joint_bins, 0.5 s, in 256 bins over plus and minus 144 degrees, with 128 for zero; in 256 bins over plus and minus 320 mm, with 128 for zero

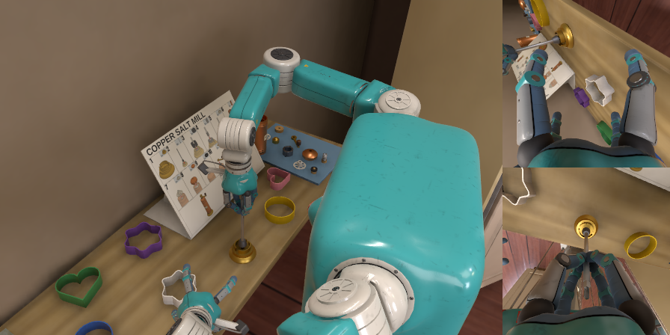R joints 90 38 -76 116 -84 86 45, 340 -69 983, -5 -1 -100, -64 -76 4, 2, tips 0 -6 123, 6 0 123, 0 9 123, -9 0 124. L joints 61 77 -94 135 26 -11 72, 339 144 910, 28 -77 -58, -66 28 -70, 126, tips 0 73 123, 73 0 123, 0 -73 123, -73 0 123. Torso joints 458. Base. Camera 56 627 1697, 28 -74 -62, -93 -36 1

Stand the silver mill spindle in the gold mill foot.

127 128 127 128 127 127 128 0 128 128 128 128 128 128 128 128 128 128 128 128 128 128 128 128 128 128 128 255 128 128 128 128 128 128 128 128 128 128 128 128 128 128 128 128
